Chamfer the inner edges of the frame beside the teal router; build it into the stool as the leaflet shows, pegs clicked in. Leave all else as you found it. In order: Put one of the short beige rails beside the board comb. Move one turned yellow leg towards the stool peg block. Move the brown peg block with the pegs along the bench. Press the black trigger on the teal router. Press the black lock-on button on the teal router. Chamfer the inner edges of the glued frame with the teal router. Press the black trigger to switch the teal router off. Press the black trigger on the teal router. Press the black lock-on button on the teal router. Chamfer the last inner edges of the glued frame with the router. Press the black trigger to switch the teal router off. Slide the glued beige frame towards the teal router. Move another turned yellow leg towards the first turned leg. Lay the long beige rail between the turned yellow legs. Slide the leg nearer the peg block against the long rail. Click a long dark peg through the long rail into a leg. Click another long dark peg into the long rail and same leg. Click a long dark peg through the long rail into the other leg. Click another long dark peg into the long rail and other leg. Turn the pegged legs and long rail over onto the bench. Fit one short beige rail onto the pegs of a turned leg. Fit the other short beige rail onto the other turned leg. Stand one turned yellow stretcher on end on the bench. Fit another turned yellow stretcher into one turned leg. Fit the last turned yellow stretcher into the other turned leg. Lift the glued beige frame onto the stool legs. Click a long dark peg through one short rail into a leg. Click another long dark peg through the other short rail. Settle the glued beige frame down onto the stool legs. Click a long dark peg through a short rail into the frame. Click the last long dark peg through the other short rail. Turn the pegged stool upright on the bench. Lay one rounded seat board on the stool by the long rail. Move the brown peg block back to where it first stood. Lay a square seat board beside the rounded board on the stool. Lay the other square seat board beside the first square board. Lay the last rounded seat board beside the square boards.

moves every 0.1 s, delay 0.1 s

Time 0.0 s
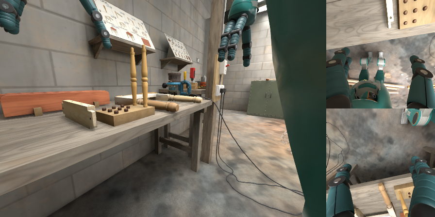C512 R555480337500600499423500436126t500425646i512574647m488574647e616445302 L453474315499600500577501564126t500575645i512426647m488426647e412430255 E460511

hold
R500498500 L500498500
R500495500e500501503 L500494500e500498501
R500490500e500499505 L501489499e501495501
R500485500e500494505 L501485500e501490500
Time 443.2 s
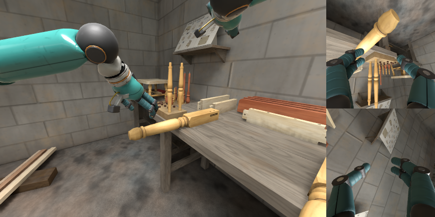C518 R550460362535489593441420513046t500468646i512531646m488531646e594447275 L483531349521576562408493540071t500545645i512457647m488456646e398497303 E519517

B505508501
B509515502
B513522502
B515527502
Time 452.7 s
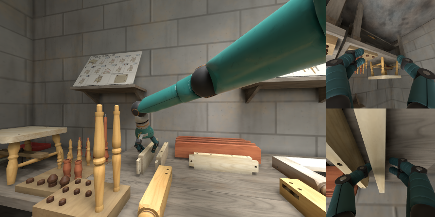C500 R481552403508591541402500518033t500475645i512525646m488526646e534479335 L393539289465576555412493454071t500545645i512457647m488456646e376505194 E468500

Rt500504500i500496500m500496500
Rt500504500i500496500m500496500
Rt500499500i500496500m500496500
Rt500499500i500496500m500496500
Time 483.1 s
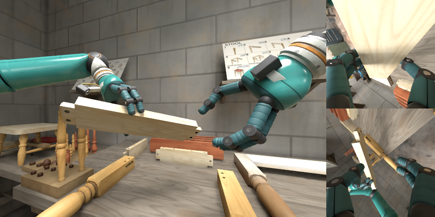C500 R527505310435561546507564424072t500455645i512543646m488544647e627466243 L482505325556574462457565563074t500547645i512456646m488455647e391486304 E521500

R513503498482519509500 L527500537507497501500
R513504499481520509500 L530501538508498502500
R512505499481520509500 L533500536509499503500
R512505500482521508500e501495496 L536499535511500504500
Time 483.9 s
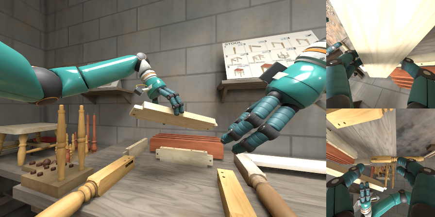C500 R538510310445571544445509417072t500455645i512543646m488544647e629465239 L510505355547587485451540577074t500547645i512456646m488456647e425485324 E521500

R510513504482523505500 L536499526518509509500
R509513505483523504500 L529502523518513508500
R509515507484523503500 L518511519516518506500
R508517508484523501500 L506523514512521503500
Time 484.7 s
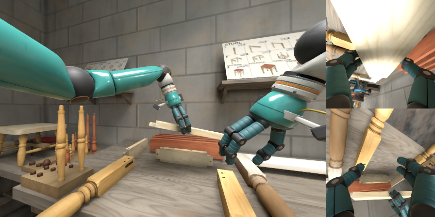C500 R546526316468588535406474479072t500455645i512543646m488544647e624466249 L520521370536593498496504600074t500547645i512456646m488455647e444484327 E521500

R506525518491525490500 L468535495500517491500
R506526520493525487500 L465534493501515491500
R504522520496521486500 L466528493502512491500
R502516516499515487500 L473520494501509493500e471511490
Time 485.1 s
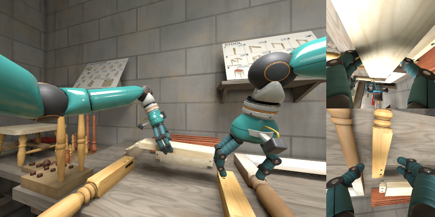C500 R549538325495596528402489519072t500455645i512544646m488544647e613469262 L506537367545589489521501598074t500547645i512456646m488455647e429495322 E521500

R502509510501510490500e479499517 L482512496500506495500
L492505498
R500499501
hold
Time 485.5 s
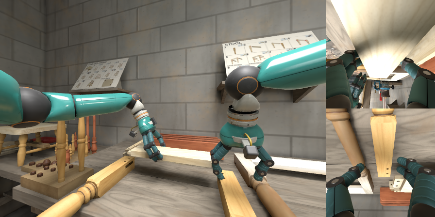C500 R550541328509596528405500530072t500455645i512544646m488544647e604469270 L500541366550586486528499596074t500547645i512456646m488455647e420498319 E521500

R500500500 L500499500500500500500
R500500500 E494500
E478501
E464502
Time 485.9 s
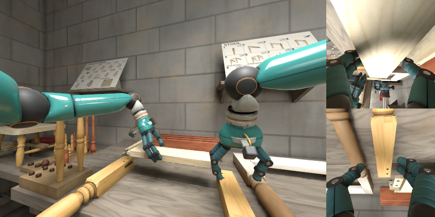C500 R549541329508596528404500529072t500455645i512544646m488544647e604470271 L498541366550586487527499596074t500547645i512456646m488455647e419498318 E520500

E465502
hold
hold
hold
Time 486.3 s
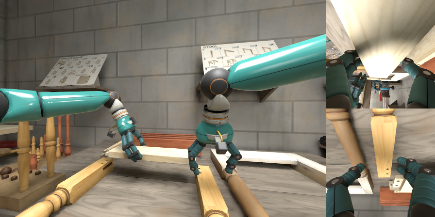C501 R535541334504596529401500516072t500455645i512544646m488544647e597469284 L479541364551586494514499599074t500547645i512456646m488455647e408498306 E512500

hold
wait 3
R498505502 L500502500
R496511505 L499506500
R495516506 L498509500
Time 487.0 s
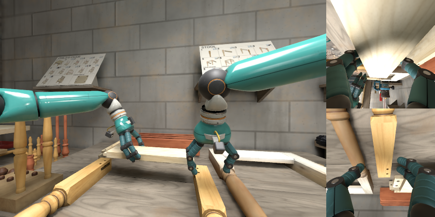C501 R534542335504596529401500515072t500455645i512544646m488544647e596470285 L479542364551586494513499599074t500547645i512456646m488455647e407498306 E512500

R496518505 L498511501
R498516504500500501500 L498511501
R498513502 L499511501
R499513500 L499511501
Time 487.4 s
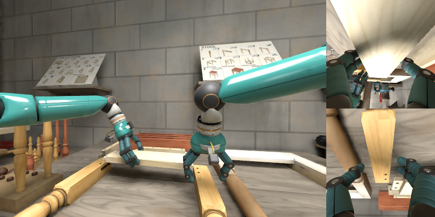C501 R532549337504596529401499516072t500455645i512544646m488544647e594475286 L478547364551586494513499599074t500547645i512456646m488455647e408500305 E512500

R500513500 L498511500
R500513500 L497511500
R500514500 L498511501
R500512500 L499509501500501500500
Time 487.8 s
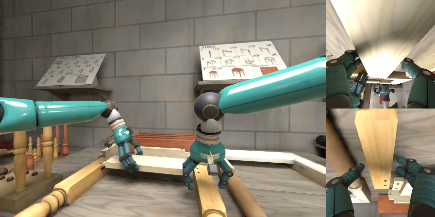C501 R532555337504596529401499516072t500455645i512544646m488544647e593478286 L477552365551586494513499599074t500547645i512456646m488455647e408503305 E512500

R500508500 L499506500
R500504499 L499503500500500500500
hold
hold
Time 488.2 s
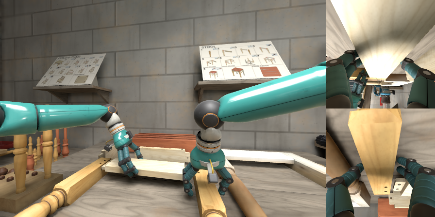C501 R532559337504596529401499516072t500455645i512544646m488544647e592481286 L476555365550586494514499599074t500547645i512456646m488455647e409504304 E512500

hold
Rt500505500i500495500m500495500
hold
Rt500505500i500495500m500495500
Rt500505500i500495500m500495500
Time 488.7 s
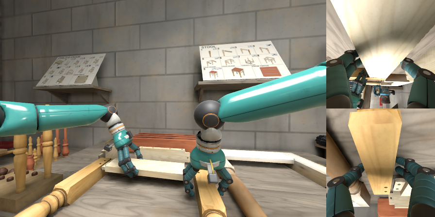C501 R532559337504596529401499516064t500459645i512540646m488540647e592481286 L476555365550586494514499599074t500547645i512456646m488455647e409504304 E512500

Rt500505500i500495500m500495500
Rt500505500i500495500m500495500
Rt500505500i500495500m500495500
Rt500505500i500495500m500495500
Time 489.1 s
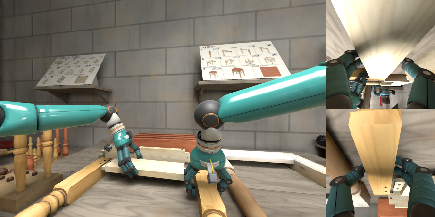C501 R532559337504596529401499516054t500464645i512535646m488535647e592481286 L476555365550586494514499599074t500547645i512456646m488455647e409504304 E512500

Rt500499500i500495500m500495500
Rt500501500i500499500m500499500
Rt500513497i500492498m500491498
R500500500t500526493i500484496m500484496
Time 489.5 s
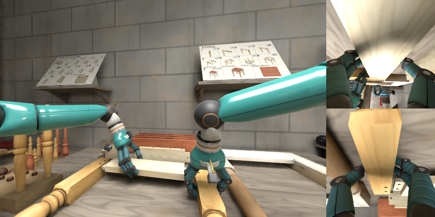C501 R532559337504596529401499516050t500465646i512532647m488532647e592481286 L476555365550586494514499599074t500547645i512456646m488455647e409504304 E512500

Rt500533488i500477493m500477493
Ri500477493m500477493
Rt500532488i500475493m500475493
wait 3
L501501499500499499500
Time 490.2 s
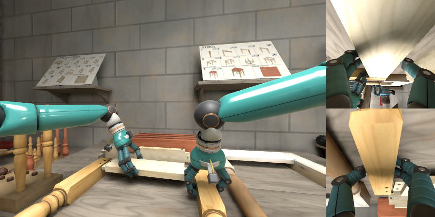C501 R532559337503596529401499516046t500468645i512531646m488531646e592481286 L476555365550586494514499599074t500547645i512456646m488455647e409504304 E512500

L502502497
L503503497499498499500
L502503497
L502502498499499499500
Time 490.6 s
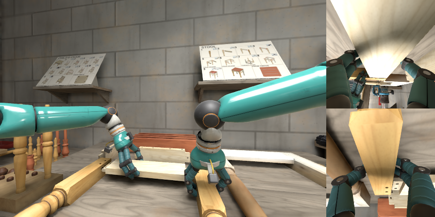C501 R532559337503596529401499516046t500468645i512531646m488531646e592481286 L478556364551586494512500599074t500547645i512456646m488455647e408505304 E512500

hold
L500499500
hold
hold
hold
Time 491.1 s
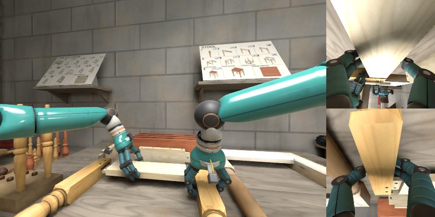C501 R532559337503596529401499516046t500468645i512531646m488531646e592481286 L478557363552585494511500599074t500547645i512456646m488455647e408505304 E512500

L499500501500500499500
hold
L499500501501500499500
hold
hold
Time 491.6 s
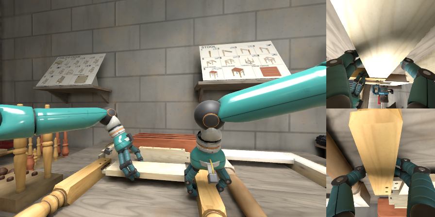C501 R532559337503596529401499516046t500468645i512531646m488531646e592481286 L478557364552585494511500599074t500547645i512456646m488455647e408506303 E512500

hold
L500500500499500500500
L501500501
hold
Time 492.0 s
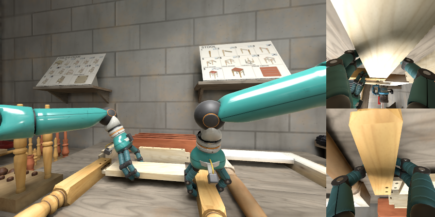C501 R532559337503596529401499515046t500468645i512531646m488531646e592481286 L478557364552585494511500599074t500547645i512456646m488455647e408506303 E512500

L500499500500501500500
hold
L500499500
hold
L502499500
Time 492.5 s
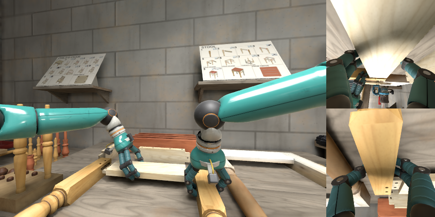C501 R532559337503596529401499515046t500468645i512531646m488531646e592481286 L478557364552585493512500599074t500547645i512456646m488455647e409506304 E512500

L504499499
L506499499
L505499499
L503499499
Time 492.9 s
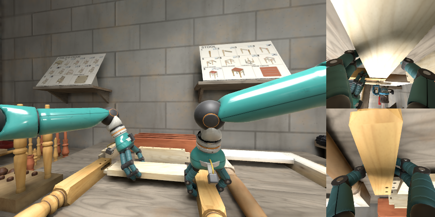C501 R532559337503596529401499515046t500468645i512531646m488531646e592481286 L479557364552585493512500599074t500547645i512456646m488455647e410506304 E512500

hold
hold
hold
L501499500
L503499500
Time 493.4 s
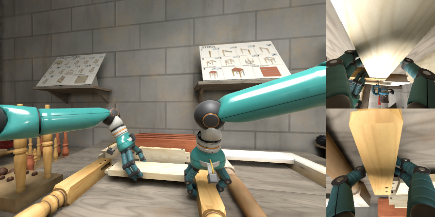C501 R532559337503596529401499516046t500468645i512531646m488531646e592481286 L480557364552585494512500599074t500547645i512456646m488455647e410506304 E512500

L505499499
L506500499
L506499499
L506499499
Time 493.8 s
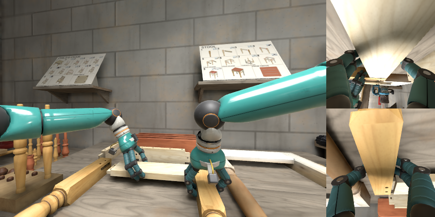C501 R532559337503596529401499516046t500468645i512531646m488531646e592481286 L482558364552585494512500599074t500547645i512456646m488455647e411506305 E512500

L506499499
L506499499
L505499499
L504499499
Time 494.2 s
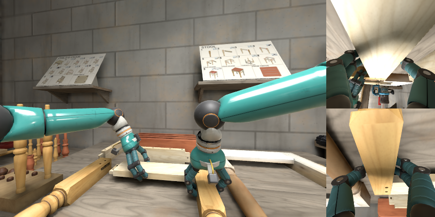C501 R532559337504596529401499516046t500468645i512531646m488531646e592481286 L485557363552585494512500599074t500547645i512456646m488455647e413507305 E512500

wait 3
Rt500517495i500487497m500487497
Rt500499500i500499500m500499500
Rt500499500i500501500m500501500 Li500527497
Rt500498500i500503500m500503500
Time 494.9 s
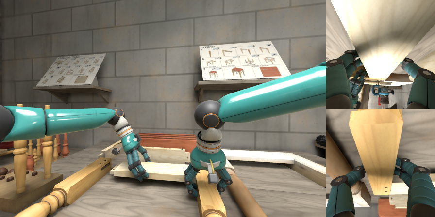C501 R532559337504596529401499516049t500465645i512531646m488531646e593481286 L485557363552585494512500599074t500547645i512456646m488456647e413507305 E512500

Rt500498500i500504500m500505500
Rt500494500i500508500m500509500
Rt500484500i500516500m500516500
Rt500475499i500522500m500522500
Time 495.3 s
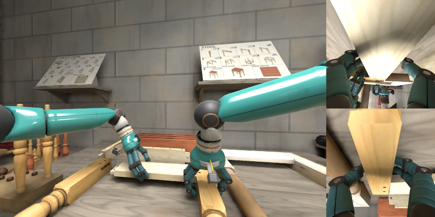C501 R532559337503596529401499516060t500460645i512537646m488537647e592481286 L486557363552585494512500599074t500547645i512456647m488455647e413507305 E512500

Rt500480500i500520500m500520500
Rt500489500i500513500
Rt500498500
hold
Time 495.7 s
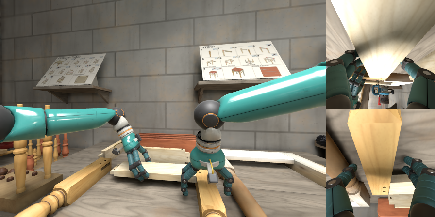C501 R532559337504596529401499516104t500438645i512559647m488559647e592481286 L486557363552585494512500599074t500547645i512456647m488455647e413507305 E512500

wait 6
R500496500
R500489500
R500481500e501486501
R499475501
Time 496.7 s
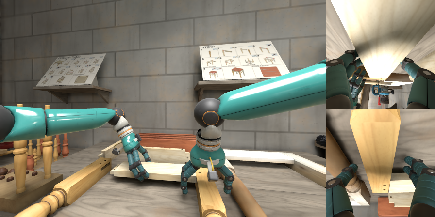C501 R532557337503596529401499516103t500439645i512560647m488560647e593480286 L486557363552585494512500599074t500547645i512456647m488455647e413507305 E512500

R496475503500497500500
R493480506501490501500
R490488509502483502500
R486493512503476503500
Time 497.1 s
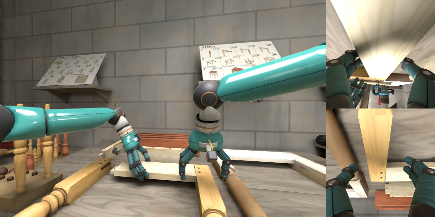C501 R530546339501595530400498509103t500439645i512560647m488560647e593473286 L486557363552585494512500599074t500547645i512456647m488455647e413507305 E512500

R484497513504472503500
R482498514504472504500
R482499515504472504500
R482499515504471503500e495504502
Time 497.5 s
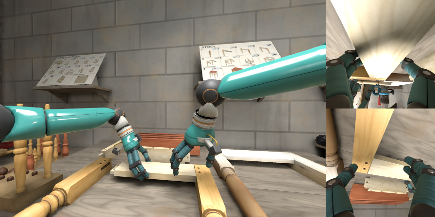C501 R523544345484593533405494469103t500439645i512560647m488560647e594474286 L486557363552585494512500599074t500547645i512456647m488455647e413507305 E512500

R482499515504471503500
R482498516504471504500
R482499515504471504500
R482499515504471504500
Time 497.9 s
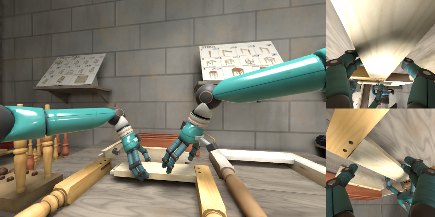C501 R514543352465589528427493432103t500439645i512560647m488560647e591478287 L486557363552585494512500599074t500547645i512456647m488455647e413507305 E512500

R481498516504471504500
R481498516505471504500
R483498515505474503500
R487498511504479502500
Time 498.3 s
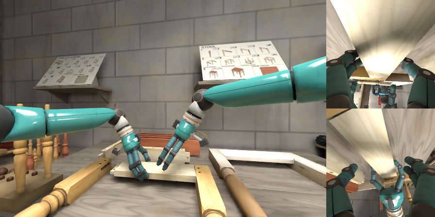C501 R506542359450585516463496407103t500439645i512560647m488560647e580485290 L486557363552585494512500599074t500547645i512456647m488455647e413507305 E512500

R491498507502487502500
R497499503501495501500
R500500501
hold
